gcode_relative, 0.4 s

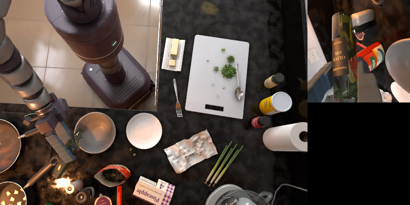R 443 -404 197, 79 -21 -58, -50 34 -80, 47. Camera 647 -172 1141, -14 13 -98, 67 74 0

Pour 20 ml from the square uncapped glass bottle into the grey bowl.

G91 G1 X-0.3 Y1.2 Z-24.7 A-15.1 B3.5 C9.3 S35.9
